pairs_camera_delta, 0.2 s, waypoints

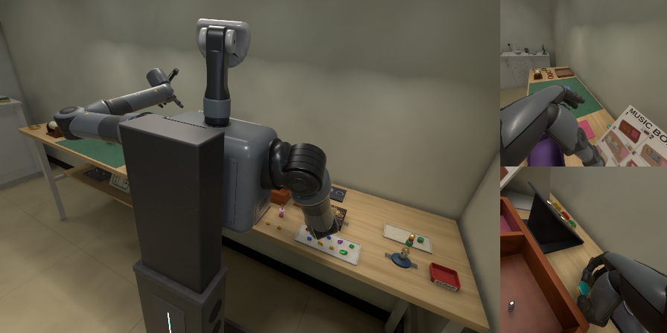R 220 111 1289, -11 87 47, 8 -47 88, 13, tips 17 24 107, 26 64 109, 6 44 74, -13 40 66. L -377 -310 1234, 35 46 82, 79 33 -52, 96, tips 17 13 122, 29 -106 123, 6 -107 125, -18 -107 121. Base. Camera 670, 7 -89 -45

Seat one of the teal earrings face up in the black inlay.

R: position x=+0 y=-1 z=+0 grip=-13 thumb thumb_x=+1 thumb_y=+6 thumb_z=-1 index index_x=+0 index_y=-6 index_z=-2 middle middle_x=+0 middle_y=+0 middle_z=-3 ring ring_x=+0 ring_y=+0 ring_z=-3 | L: position x=+0 y=+0 z=+0 thumb thumb_x=+0 thumb_y=+0 thumb_z=+0
